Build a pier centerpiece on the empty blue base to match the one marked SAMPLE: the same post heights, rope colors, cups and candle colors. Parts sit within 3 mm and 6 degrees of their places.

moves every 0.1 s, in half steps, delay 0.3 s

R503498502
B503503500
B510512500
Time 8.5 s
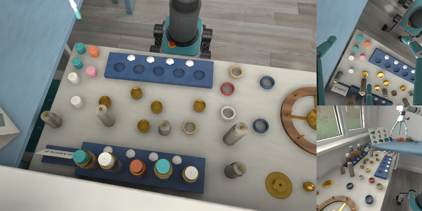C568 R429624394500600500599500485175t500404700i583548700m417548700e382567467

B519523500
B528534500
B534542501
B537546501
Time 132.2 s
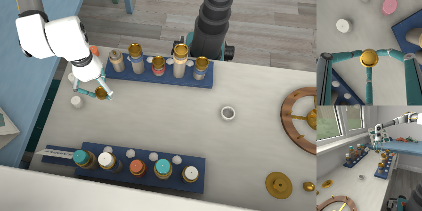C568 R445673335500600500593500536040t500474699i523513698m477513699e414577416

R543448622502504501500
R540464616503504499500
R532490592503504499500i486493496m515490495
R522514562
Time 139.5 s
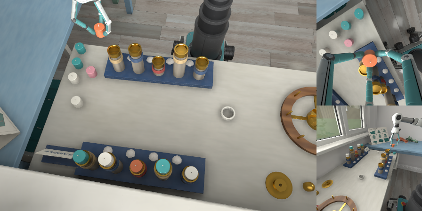C568 R447649381499600500592501538029t500480698i519511699m482511699e415593464

R645490448499506497500i473482488m527485489
R644506450
R631536455499504497500
R613564461499504497500
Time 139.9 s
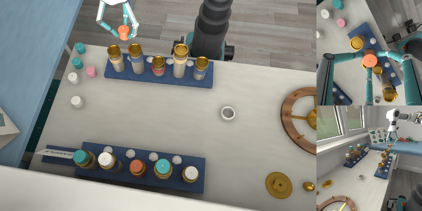C568 R470644372499600500594501535029t500480698i519511699m482511699e411580440

R579586472e529476402
R549592484498504499500e521488437
R522574495
R509552501
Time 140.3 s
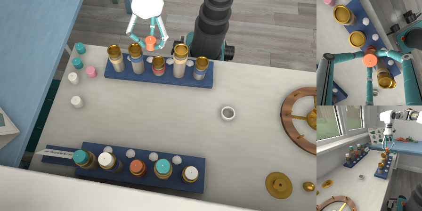C568 R490651365499600501594501533029t500480698i519511699m482511699e415571413

hold
R502510501
hold
hold
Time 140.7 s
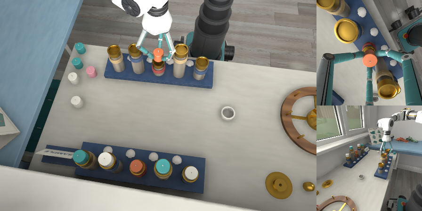C568 R494663363499600500595501532029t500480698i519511699m482511699e419570403

hold
R502500501
R500504500
R500508500
R500510500
R502512501
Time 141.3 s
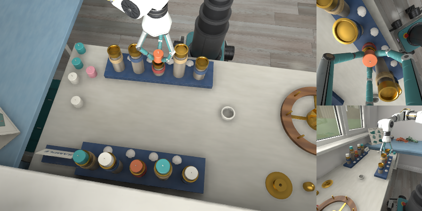C568 R494664363500600500595500532029t500480698i519511699m482511699e419571403

R502512501
R502512501
R502512501
R502510501t500518494i471483487m526484489
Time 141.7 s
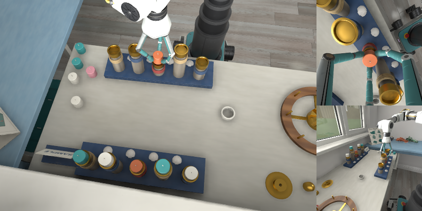C568 R494666363500600500595501532029t500480698i519511699m482511699e419571403

hold
R503502502
hold
hold
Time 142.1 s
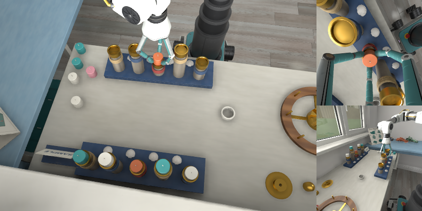C568 R494668363499600500595501532029t500480698i519511699m482511699e419572403

Ri473483488m527486489
Rt500514496i479487492m521489492
Rt500505499i493496498m507496498
R502498501500498500500t500499500i500501500m499500500
Rt500499500i501501500
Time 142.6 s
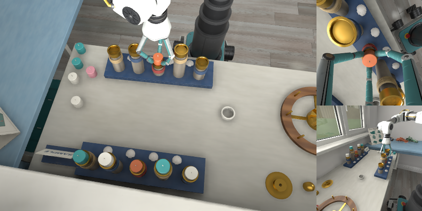C568 R494668363499600500595501532029t500479698i519511699m482511699e419573402

R502498501500500500500t500499500i501501500m499501500
R502498501500502500500t500498500i502501500m498501500
R502494501t500494500i505503500m494503500
R502484501t500492500i506503500m493504500
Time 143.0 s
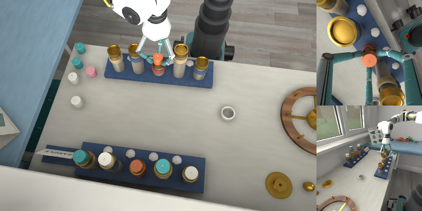C568 R494668363500600500595500532034t500477698i521512699m480512699e419573402

R502466501i505503500
R502434501499498502500t500497501
R501402503501496503500
R487382509502490504500
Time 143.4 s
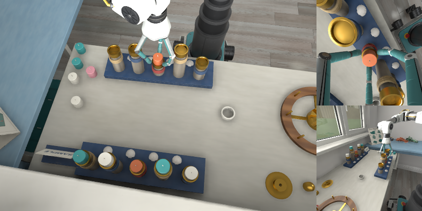C568 R494667363500600500595500531048t500470699i526515699m473515699e419572403

R470380517503486507500e487468554
R441406526505484508500e478488579
R414442538505484508500e470516607
R393482545505484508500
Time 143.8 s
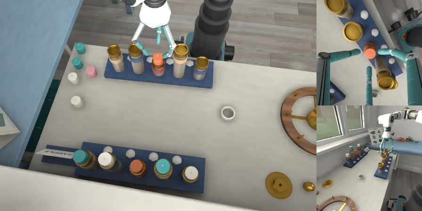C568 R493652363498600500594501534051t500468700i528516699m472516699e418569406

R379508548505482508500
R372524551506482509500
R371530553506482509500
R371530553505482510500
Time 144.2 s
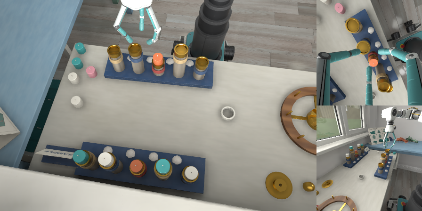C568 R478643369495600502590504543051t500468700i528516699m472516699e414569420

R371530553504482509500
R371530553505482510500e520578624
R371532553505482510500e526574619
R371532553505482510500e532564606
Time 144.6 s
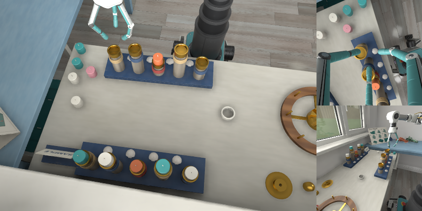C568 R456648377491600504585506552051t500468700i528516699m472516699e411582443

R372536551504480509500e535542601
R378548550504480509500e535526594
R388564545505482510500e530518579
R412588537505482510500
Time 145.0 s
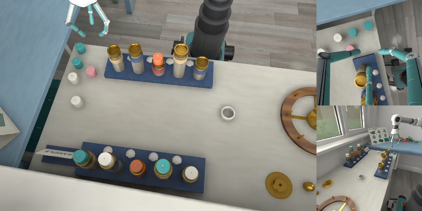C568 R435654385486599505579508561051t500468700i528516699m472516699e415593462

R441602526504484509500
R469592516502486508500
R487568509e506504509
R498536503
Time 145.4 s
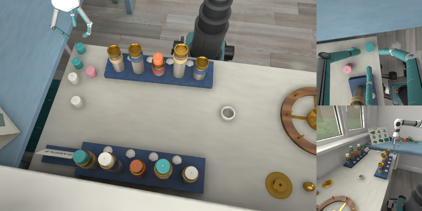C568 R417665391482598506572509569051t500468700i528516699m472516699e419597475

hold
hold
hold
R502498501
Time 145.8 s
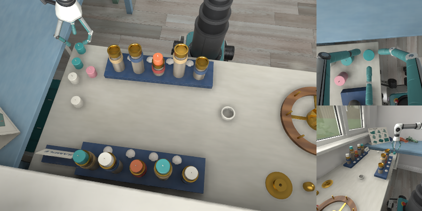C568 R414676393478598505568511572051t500468700i528516699m472516699e420597477

hold
R502514501
R502542501
R502562501t500505500i496498500m504498500
R502560501e496500488
R502544501500498500500t500509500i492495500m508496500
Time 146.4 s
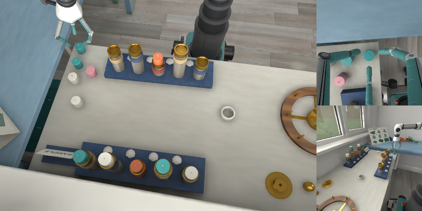C568 R413677393478597505568511572051t500468700i528516699m472516699e421597477

Rt500505500i492495500m509495500
Rt500505500i497498500m504498500
Rt500501500m500499500
Rt500509498i489494497m510494497
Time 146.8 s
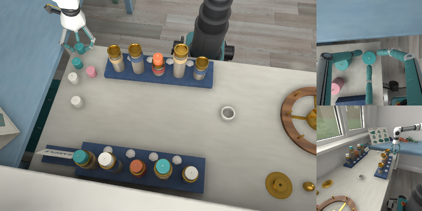C568 R413687393478597506568511572040t500474700i523514699m477513699e420596475

R502498501t500517494i478488492m521488492
R503488502500502500500t500523492i472484489m528485489
R503476502t500518494i477487491m523487491
R508448498500506500500t500513496i481488493m519489493
